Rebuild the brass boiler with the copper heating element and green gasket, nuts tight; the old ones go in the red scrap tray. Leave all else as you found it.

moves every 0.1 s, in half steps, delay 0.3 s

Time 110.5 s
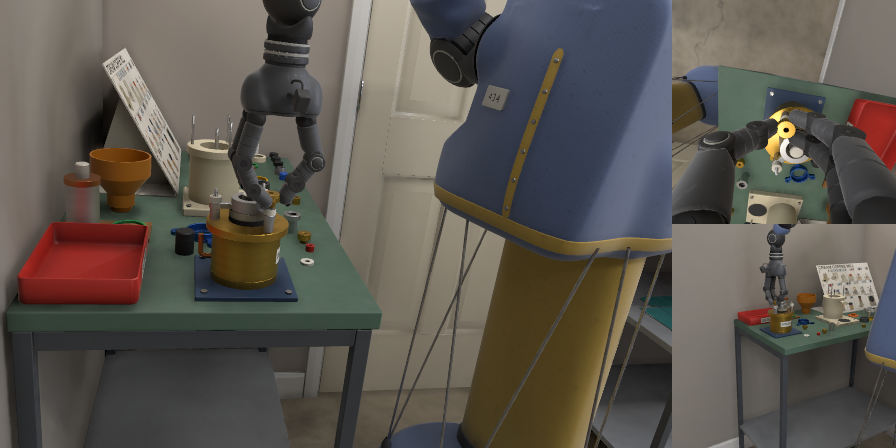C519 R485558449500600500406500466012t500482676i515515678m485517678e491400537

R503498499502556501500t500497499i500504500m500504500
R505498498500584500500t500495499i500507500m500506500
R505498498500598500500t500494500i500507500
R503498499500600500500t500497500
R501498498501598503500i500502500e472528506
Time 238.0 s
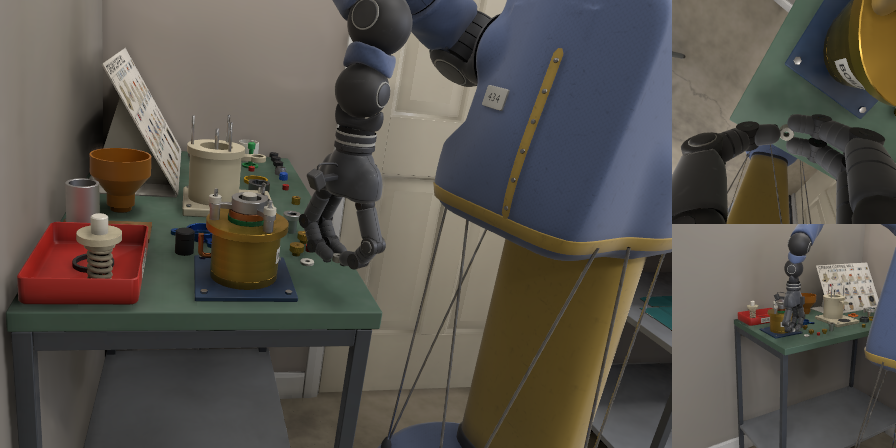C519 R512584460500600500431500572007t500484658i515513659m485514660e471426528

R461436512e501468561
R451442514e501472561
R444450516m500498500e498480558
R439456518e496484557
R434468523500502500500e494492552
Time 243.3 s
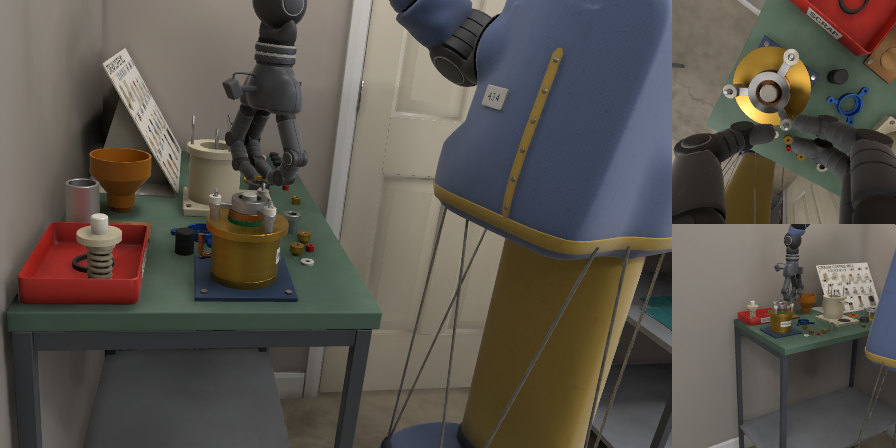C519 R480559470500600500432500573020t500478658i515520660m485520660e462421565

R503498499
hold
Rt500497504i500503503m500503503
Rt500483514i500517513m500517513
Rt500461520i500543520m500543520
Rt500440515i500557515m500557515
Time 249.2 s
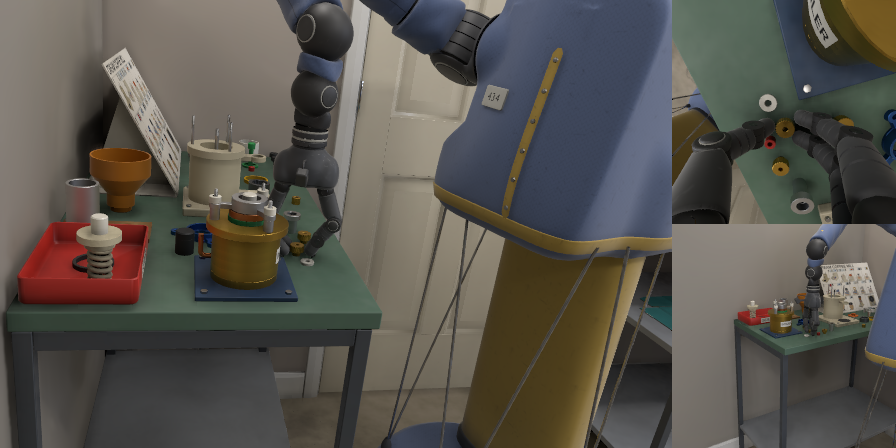C519 R495593490500600500401500511021t500478676i515521678m485521678e450442564

Rt500503499i500498499m500498499
Rt500508497i500495498m500494498
Rt500511496i500495497m500493497
hold
R503492499i500494498m500493498e504492502
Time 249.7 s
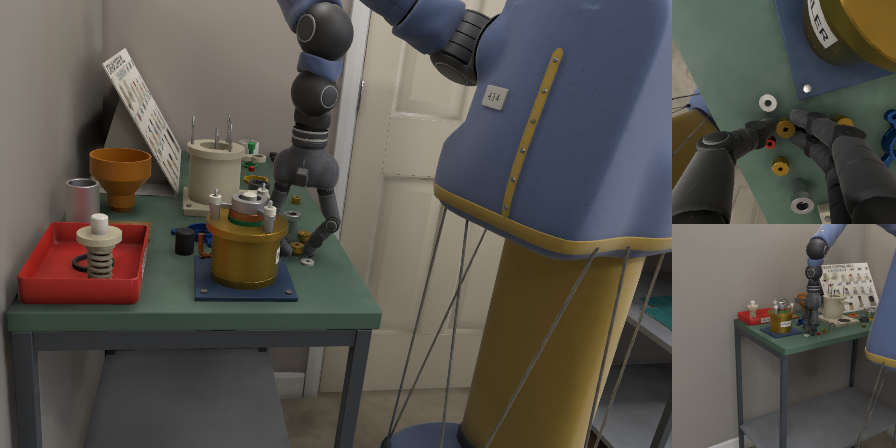C519 R495593490500600500401500512015t500480677i515516679m485518678e450442564

R503478499
R504456500502498501500i500493498m500492498
R503436499
R500418494500494500500
R499408487500490500500t500510496i500492497e531444536
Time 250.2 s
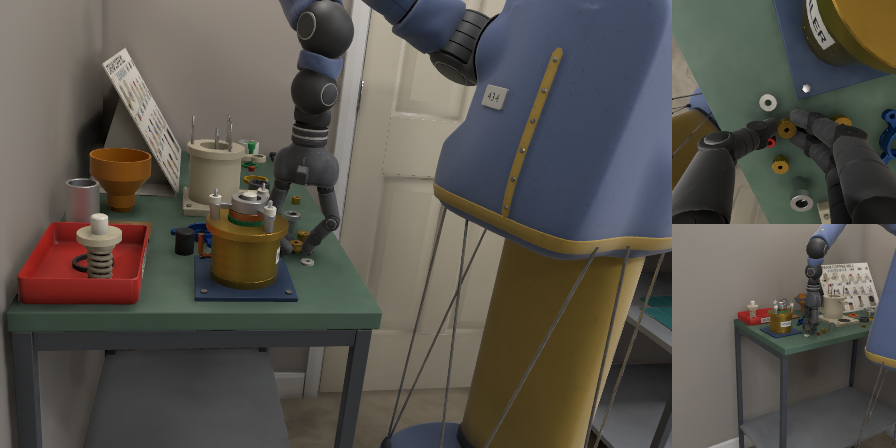C519 R495591489500600500401500512013t500482676i515517678m485518678e451440564

R495408474500486500500t500511496m500490496e534444523
R493412460500484500500t500512496i500491497e533452509
R489422443500484500500e529460492
R485434431503484499500t500512495
R483446421502482501500m500490496
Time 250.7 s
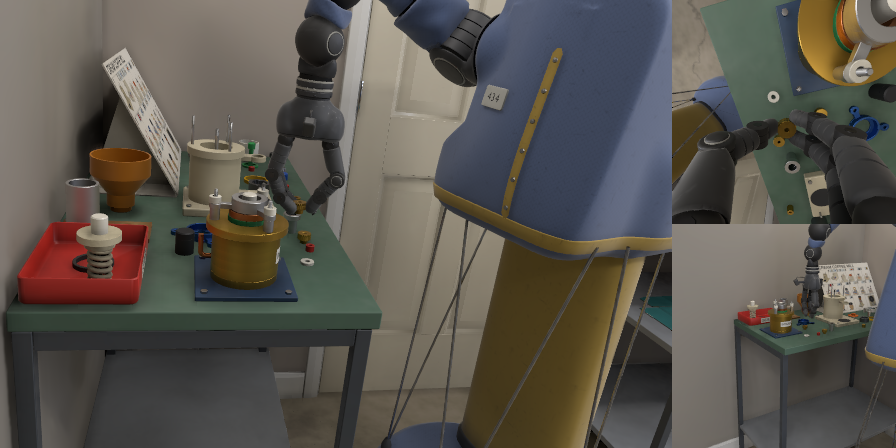C519 R494570487500600500400500504012t500482676i515516678m485517678e458426571

R481460414500482500500
R480474412500480500500
R480486412500478500500e517498431
R483498421497476501500
R488506441497476501500
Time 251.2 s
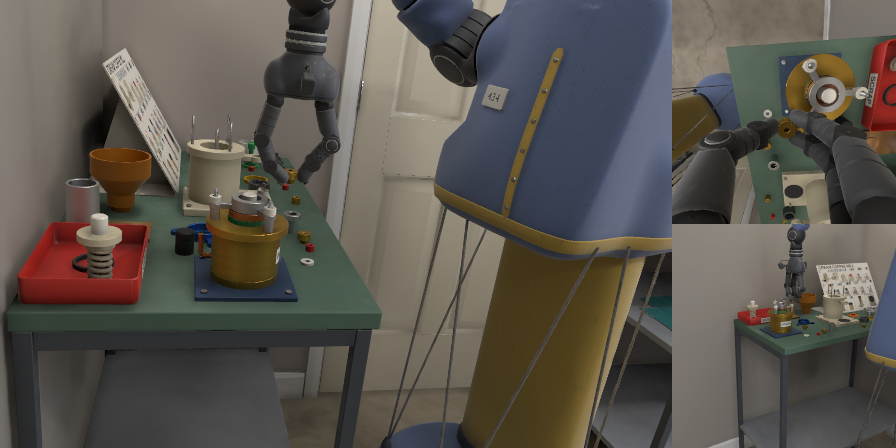C519 R489554468500600500401500488012t500483676i515516678m485517678e465417563

R493506465499482502500
R500502485499490502500
hold
hold
hold
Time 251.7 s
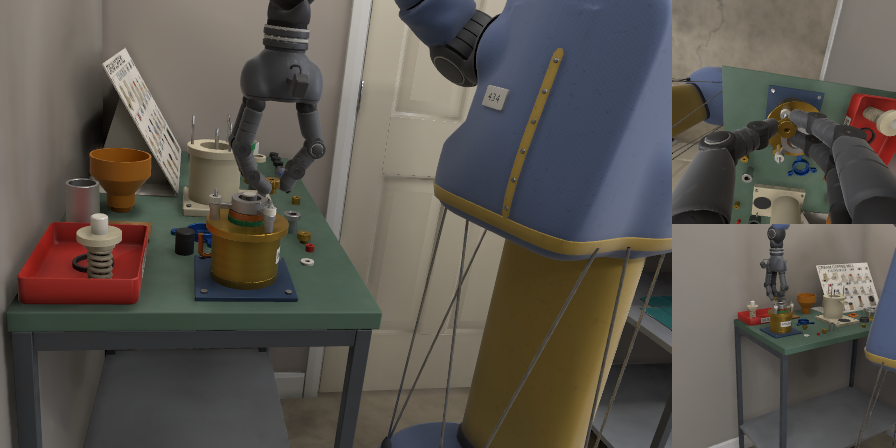C519 R484554450500600501405501468012t500483676i515516678m485517678e469418547

R504500500
hold
R504504500
R504506500
R504508500
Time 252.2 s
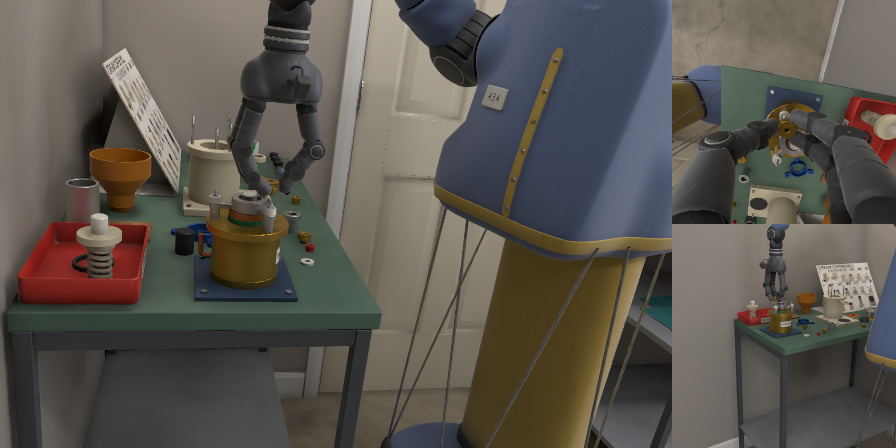C519 R485554450500600500406500467012t500483676i515516678m485517678e469418547

R503508499
R503508499
R503508499
R504506502
R504504502
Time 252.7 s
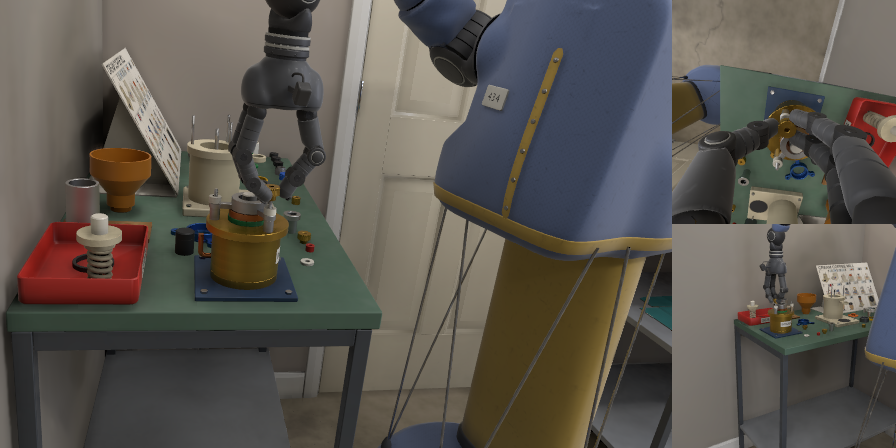C519 R485556450500600500406500467012t500483676i515516678m485517678e469419546

R502502501
hold
hold
R503500499500524500500
R501500498500550500500
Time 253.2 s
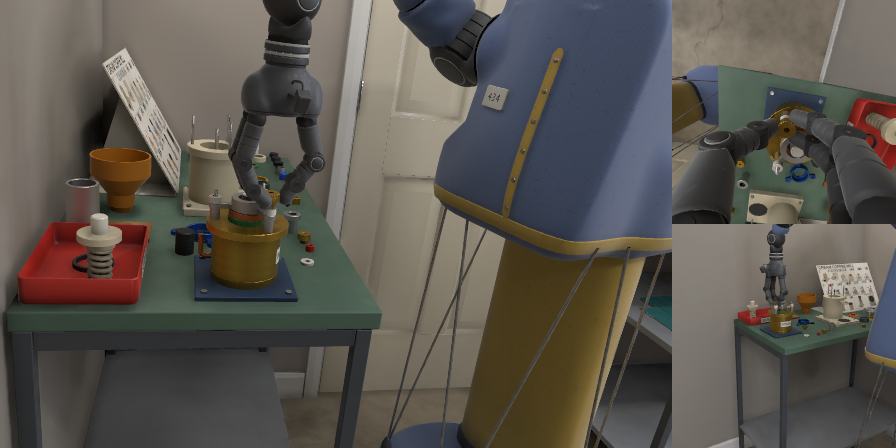C519 R485558450500600500406500467012t500482676i515516678m485517678e468420546

R501500498500572500500e482522501
R502500496500590500500
R502500496500598500500
R501500498499598502500e480530502
R499500497502598501500
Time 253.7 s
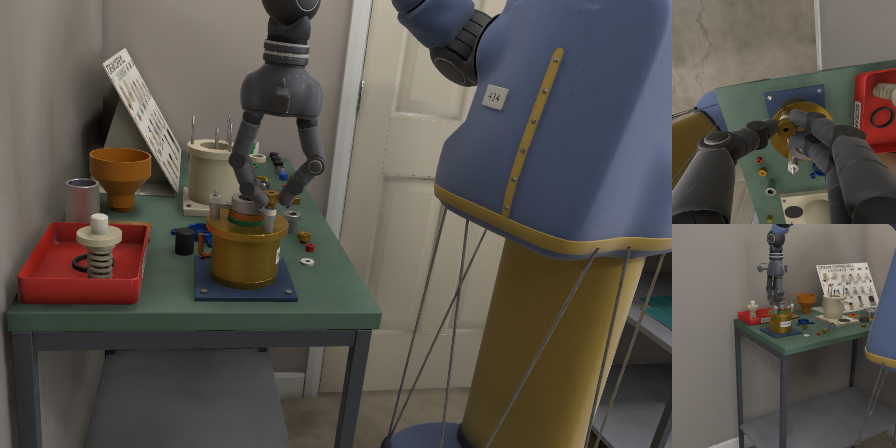C519 R485558449500600500400500507012t500482676i515516678m485517678e466423546

R499498497502598501500
R499500497500600500500e480530502
R499500497499598502500
R498498499499598502500
R498500499500598500500
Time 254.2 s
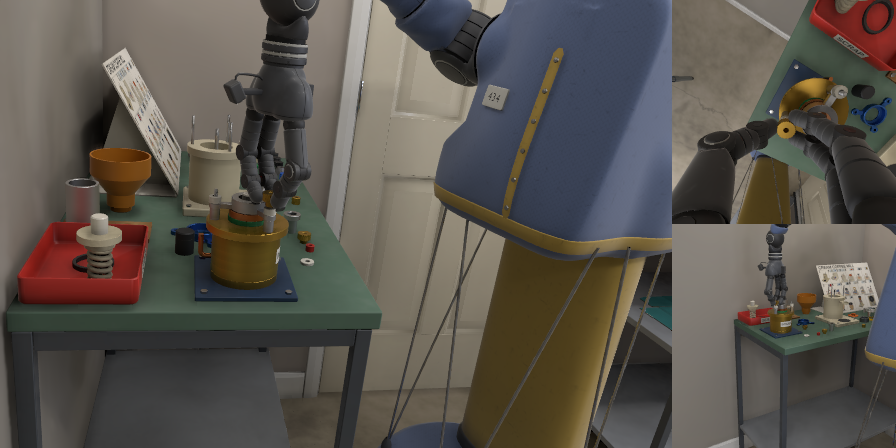C519 R484558449500600500444500583012t500482676i515515678m485517678e460430547

R498500499500598500500e484528502
R497498501502598501500
R499498502502598501500
R499500502499600502500e485528505
R499500502499596502500
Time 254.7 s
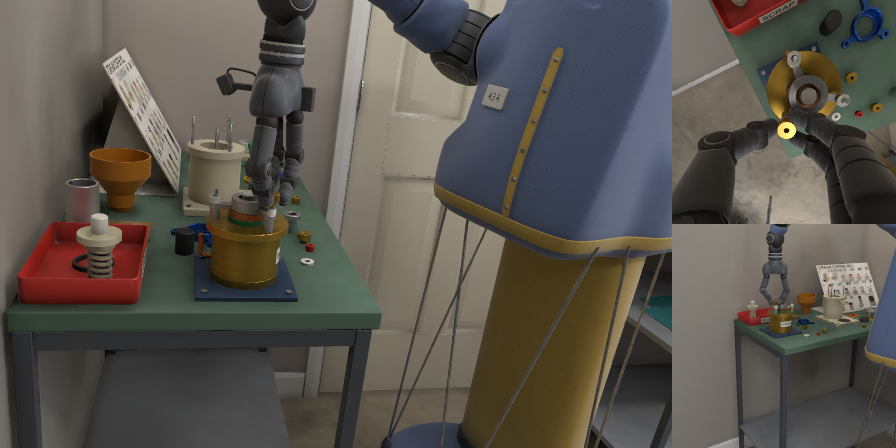C519 R484558449500600500532500595012t500482676i515515678m485517678e456437548

R501498503502598501500
R501498503502598501500e487524501
R501500503500598500500
R503498503499598502500e490522504
R503498503501598503500
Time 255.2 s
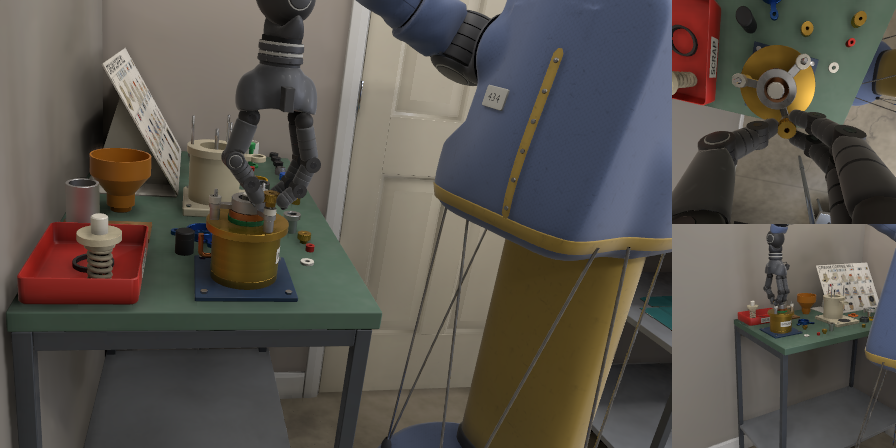C519 R483558450500600500595500532012t500482676i515516678m485517678e452444549

R504500502502596501500
R504500502500594500500e490520503
R504498502500590500500e499502502
R506498502502588501500e507482499
R506498500502586501500
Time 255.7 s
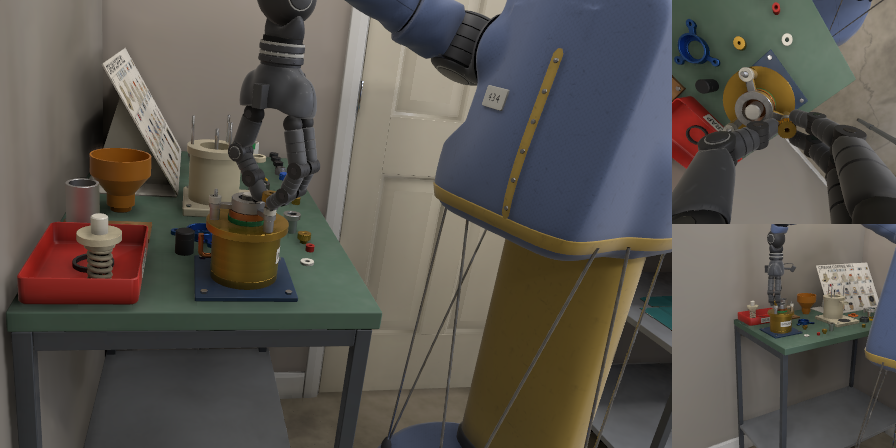C519 R483558450500600500583500445012t500483676i515516678m485517678e449450550

R506498500499588502500e498506499
R504498500499592502500
R504498500500596500500e494516498
R505498498500594500500e506488496
R505500498502588501500e508484497
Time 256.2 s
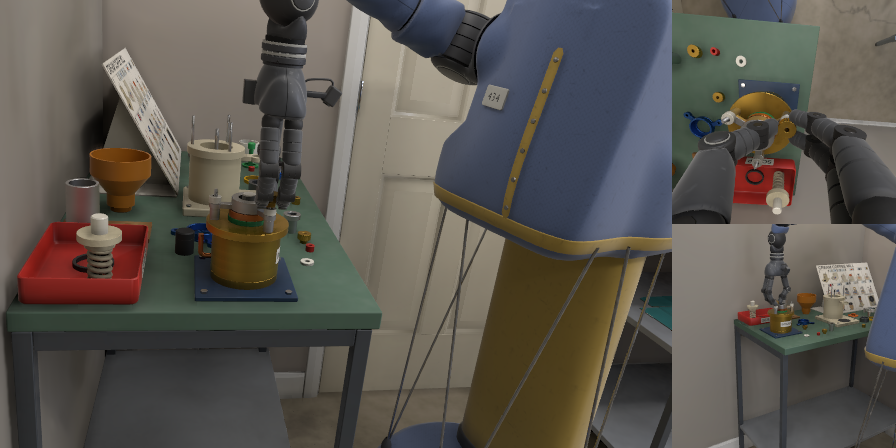C519 R484558451500600500516500401012t500483676i515516678m485517678e449449550

R505498498502574501500
R503498499500540500500
hold
hold
Rt500510497i500492497m500491497e504490500
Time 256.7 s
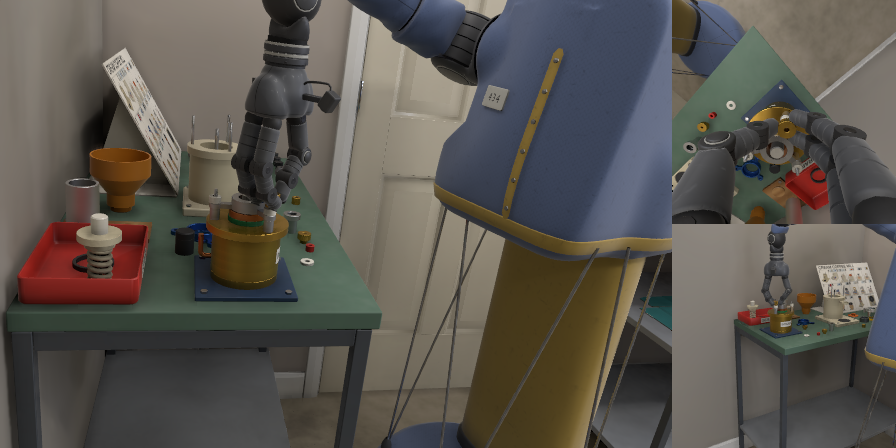C519 R485558450500600500446500416012t500483676i515516678m485517678e450448549

R501500498500494500500t500504499i500497499m500496499e512476498
R501500498500484500500t500499500i500501500m500501500e516468498
R501498498500470500500t500498499i500502500m500502500
R500500500500444500500t500498499i500503500m500504500e509482499
R500498500500420500500t500497500i500504500m500505500
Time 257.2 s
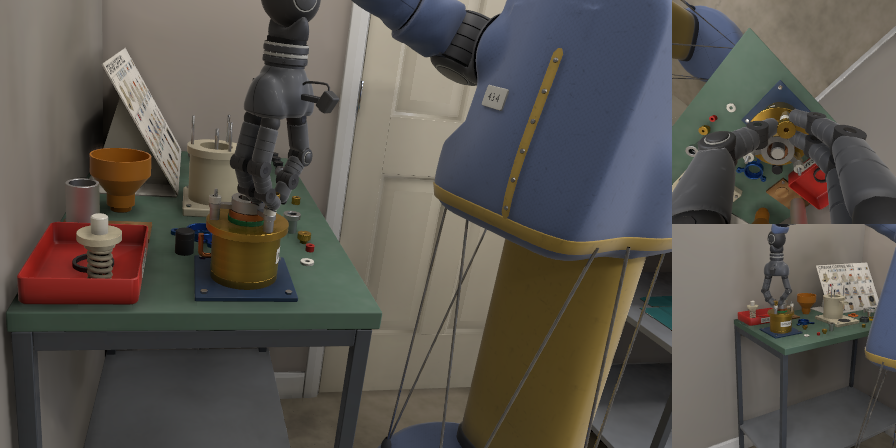C519 R485558450500600500444500417013t500482677i515516678m485517678e451446549

R502496501500408500500t500495500i500507500m500506500
R503496499500406500500t500494500i500507499m500504500e512480498
R503498499500404500500t500497500i500504500
R503496499500402500500i500501500e513478499
R501498498500402500500
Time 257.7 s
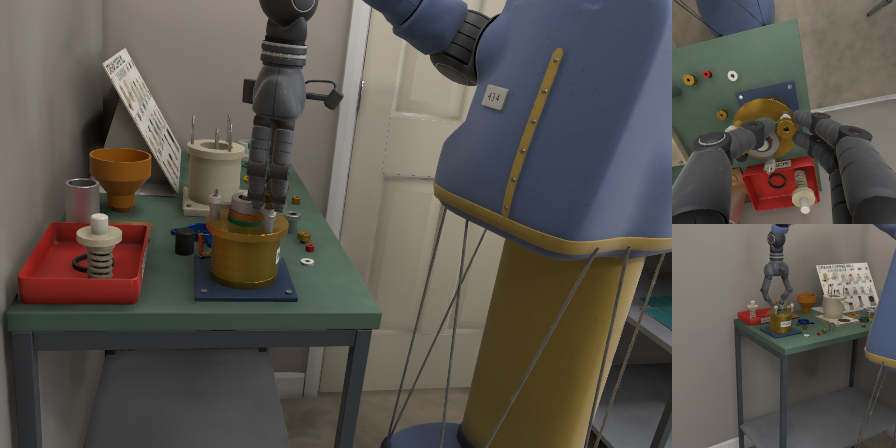C519 R484559450500600500505500400025t500476676i515522678m485523678e454440549

R501498498500406500500
R501496498500410500500
R501496498500410500500
R503498497500406500500
R503498497500402500500
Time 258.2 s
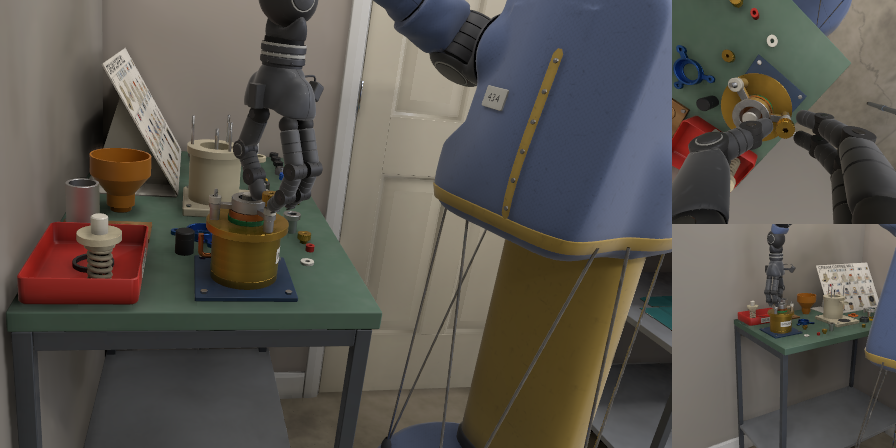C519 R484559450500600500581500441028t500474676i515525678m485524678e458434548

R503498499500402500500e512480496
R503496499500402500500
R505496498500400500500e517476496
R503498497500400500500
R503498499500402500500e519476495
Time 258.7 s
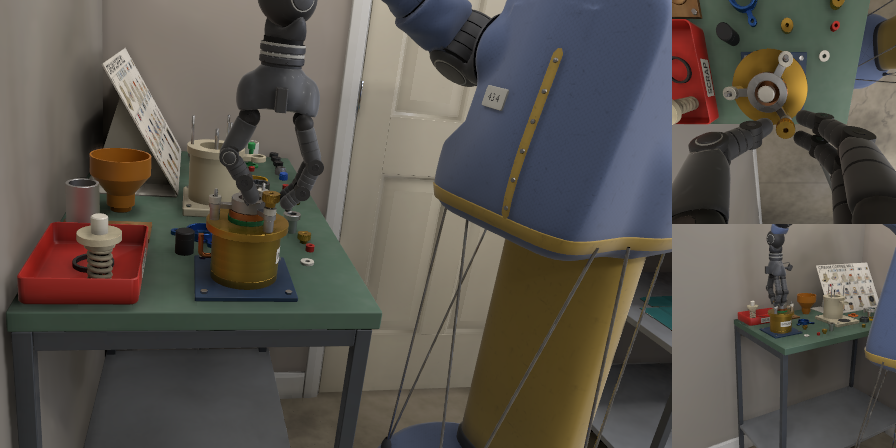C519 R484558450500600500597500526028t500474676i515525678m485524678e461429547

R504498500500402500500
R505496498498402499500e522474494
R504496500501400498500
R504496500500400500500
R504498500500402500500e520478493
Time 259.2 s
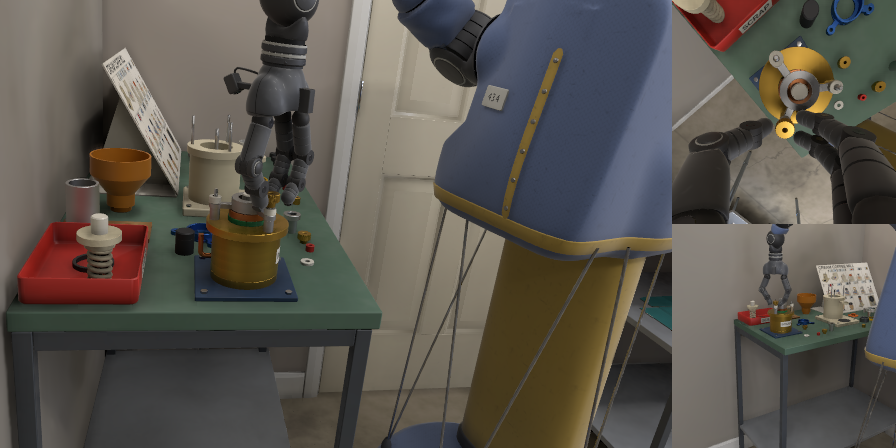C519 R484558449499600500537500593028t500474676i515525678m485524678e467422546

R504498502500400500500
R504496500500400500500e525476493
R504498500500402500500
R504496502501400498500e528476490
R504498502501402498500
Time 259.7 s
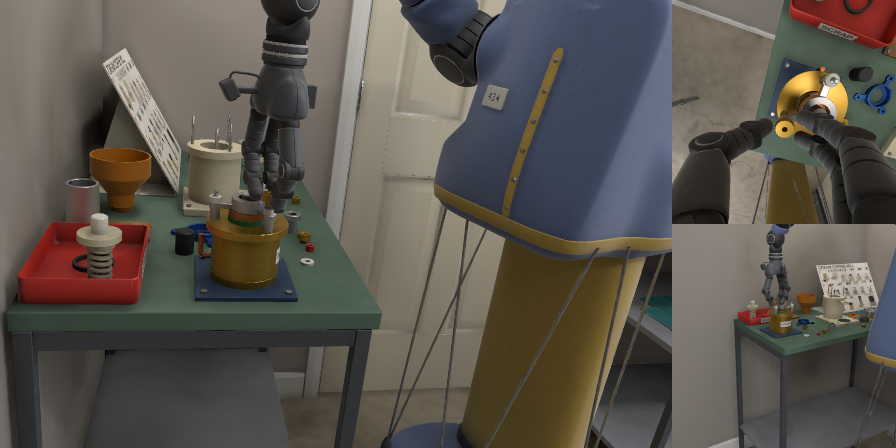C519 R484558449500600500447499585028t500474676i515525678m485524678e473414543

R502496501498400499500e528476490
R504498502498402499500
R502496501500404500500
R502498501500426500500
R503498499500466500500
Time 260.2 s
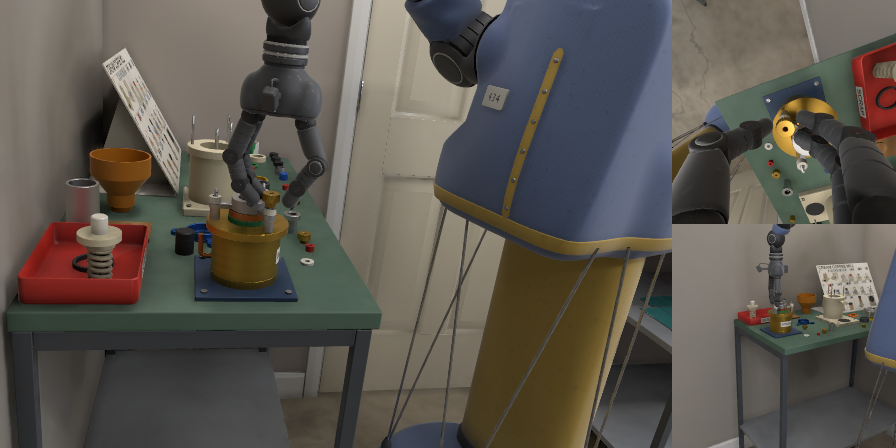C519 R485558450500600500400500509028t500474676i515525678m485524678e482407541

R502498501
hold
hold
hold
hold
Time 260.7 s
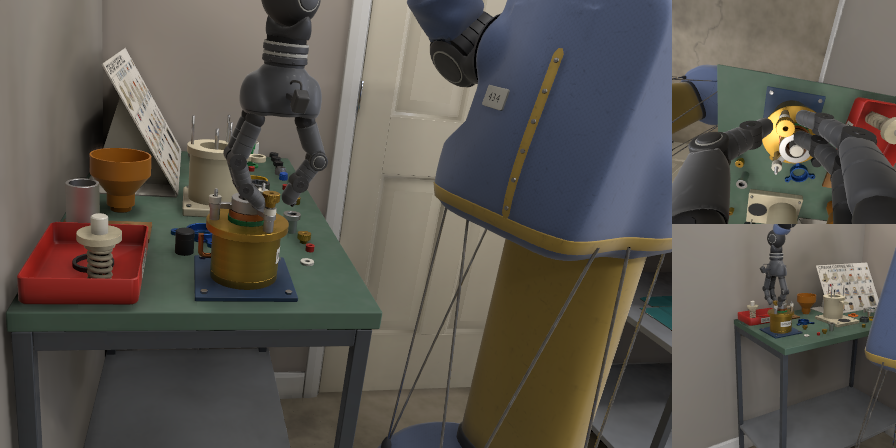C519 R485558450500600500406500467028t500474676i515525678m485524678e486404539

R504498500
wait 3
R503498499500502500500t500504500i500496500m500496500
R503498499500504500500
R503496499500506500500t500504500i500496500m500496500
R503496499500510500500t500504500i500496500m500496500
R504498500500520500500t500504500i500496500m500496500e478518506
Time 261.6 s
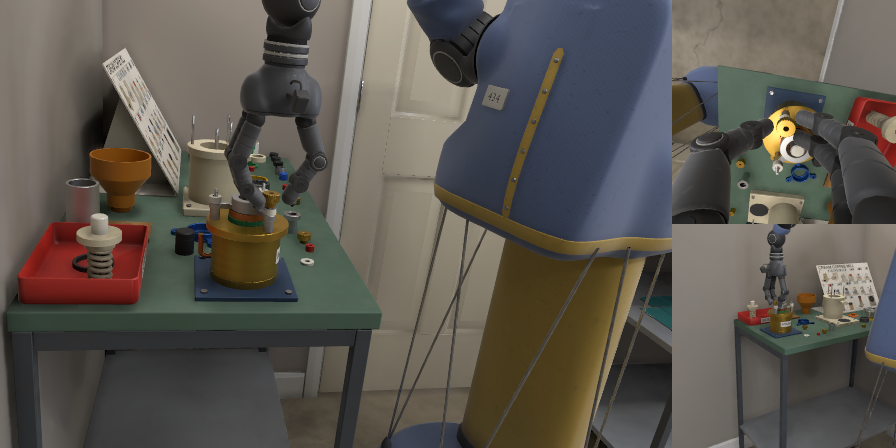C519 R485558450500600500405500468025t500476676i515523678m485523678e486404539

R504498500500536500500t500504500i500496500m500496500e461532512
R503498499500562500500t500499500i500501500m500496500
R501500498502584501500t500501500i500499500m500499500
R503500497501596503500t500506498i500496499m500497499
R503498497499598502500t500512496i500492497m500495498
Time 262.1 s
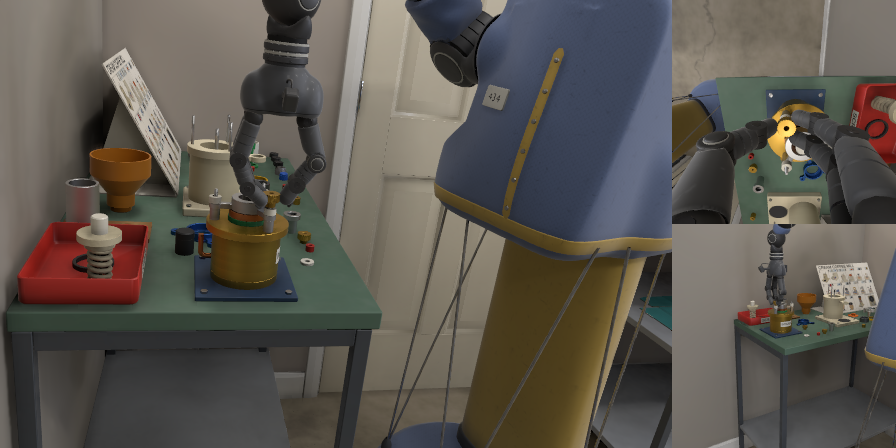C519 R485558450500600500401500490015t500481676i515519678m485518678e482407541

R503498499500598500500t500512495i500491497m500494497
R501498498500598500500t500512495i500490496m500493497e472530504
R501498498502600501500i500490497m500494498
R501498498501598503500i500491497
R500498500501598503500e476528505
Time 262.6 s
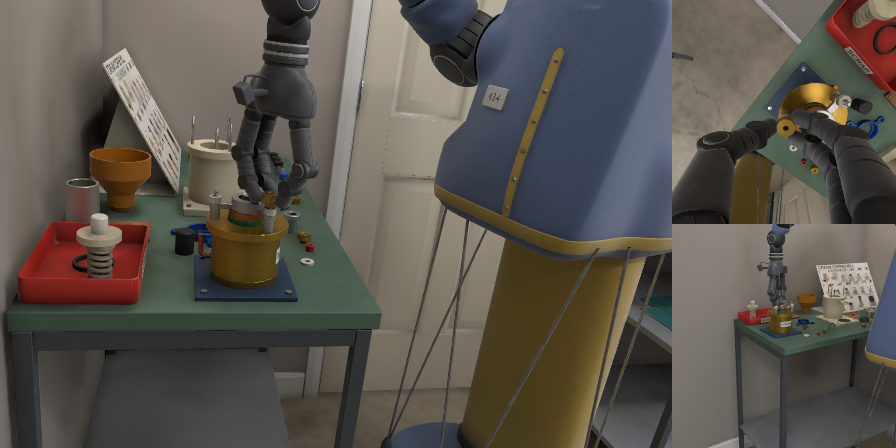C519 R485558449500600500430500571014t500481676i515518678m485515677e472415545

R500498500500596500500
R499498502500598500500e477528508
R499498502500598500500
R501498503502598501500
R501498503502600501500e480528502
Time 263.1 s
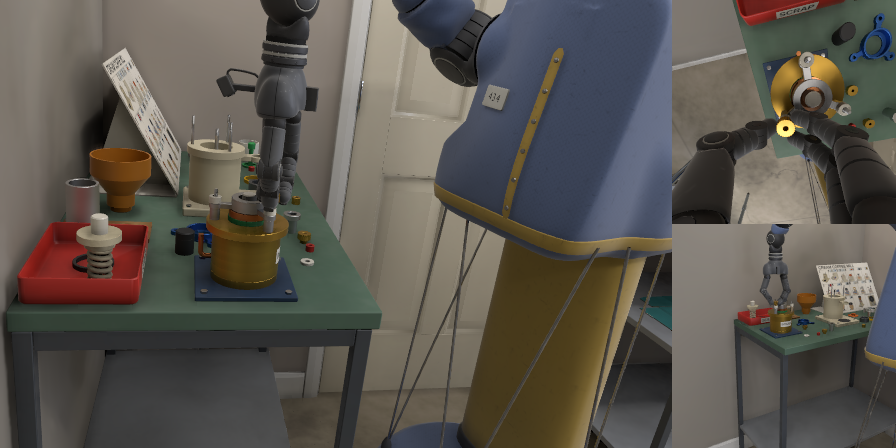C519 R484558449500600500513500599013t500481676i515518678m485515677e466422546

R501498503502598501500
R503498503502598501500
R503498503502598501500e481526503
R503498503501598503500
R505498504501594503500e490514503
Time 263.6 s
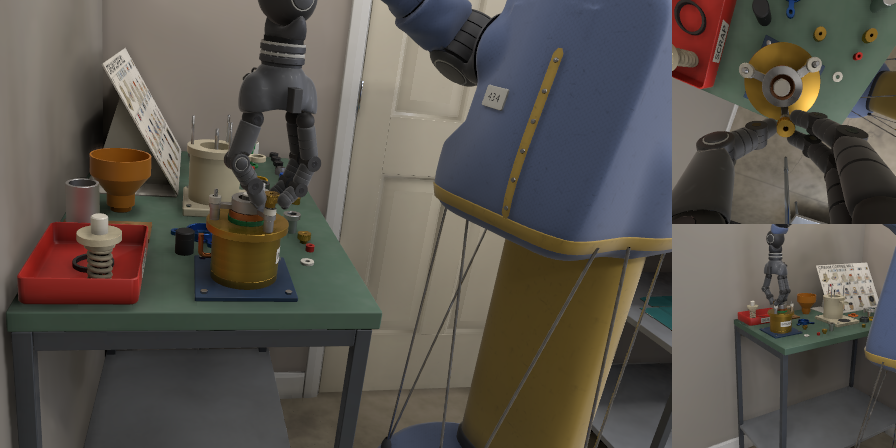C519 R484558449500600500587500550013t500481676i515517678m485515677e460429548

R505498504500590500500e496508505
R505498504500588500500
R505496504502590501500e487522501
R507498503502596501500
R507498503500598500500e484526502
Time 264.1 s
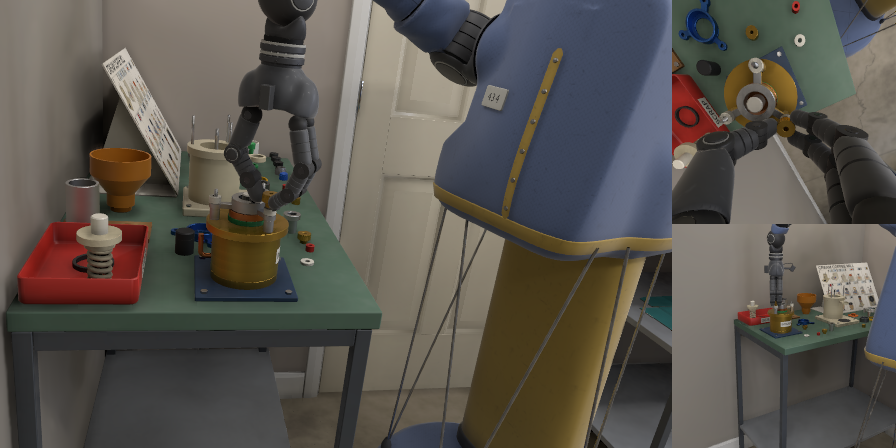C519 R484558450500600500593500464013t500481676i515517678m485516677e457434549

R508496501500598500500e486524503
R508498501500598500500e487524499
R509498499500596500500e487526499
R509498499500598500500e487526499
R507498499502598501500e488526497
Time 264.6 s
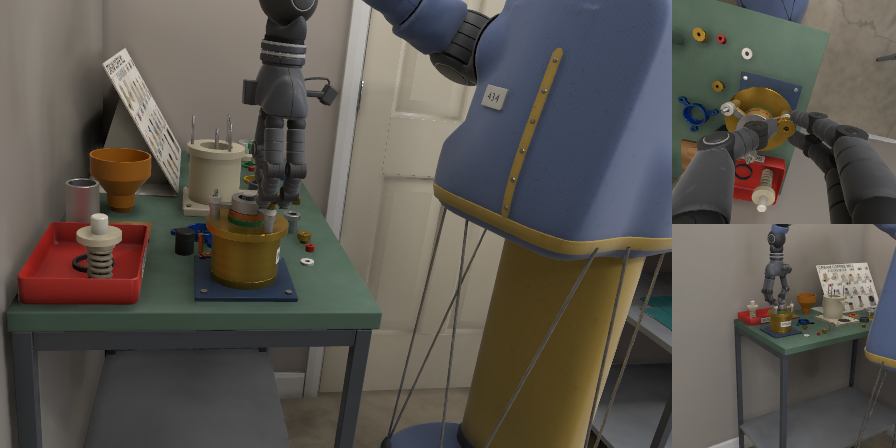C519 R484558450500600500530500405013t500482676i515517678m485516678e454440550

R507496499502594501500
R507498499500564500500
R505498498500526500500
hold
Rt500510496i500493498
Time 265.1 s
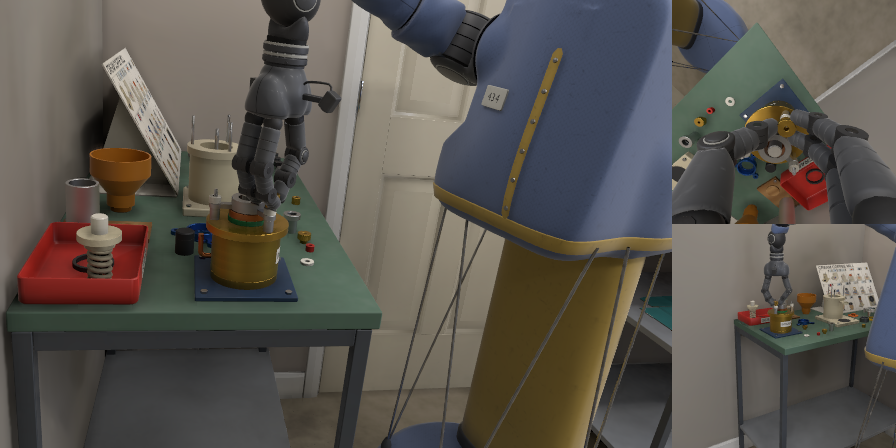C519 R484558450499600500446500416013t500482676i515517678m485516678e451446549

Rt500509497i500494498m500495498
R505496498500498500500t500504499i500498499m500498499e504490502
R505496498500494500500t500499500i500501500m500501500e510478502
R504498500500486500500t500498500i500502500m500502500e514468502
R503498499500476500500t500497500i500503500m500503500e513472501
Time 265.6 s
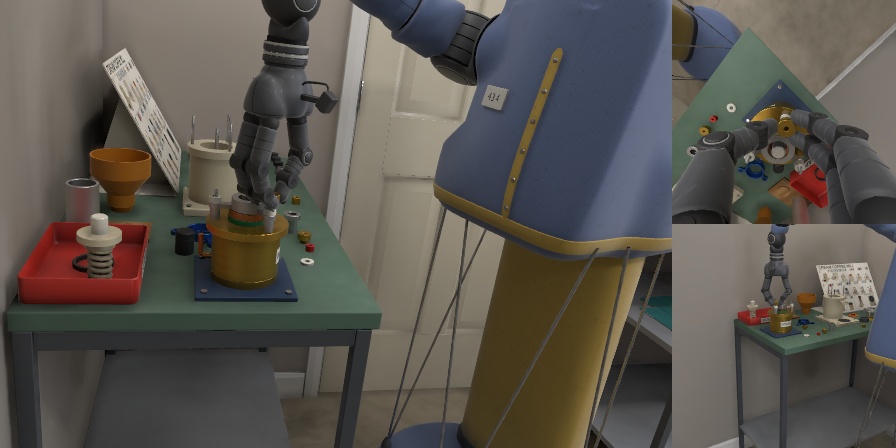C519 R484558450500600500441500419013t500481676i515517678m485516677e450447549

R503496499500450500500t500496500i500504500m500504500
R502498501501424498500t500495500i500504500m500506500e508484501
R500498500501408498500i500503500
R500498500500402500500i500502500e511480500
R503496499498402499500
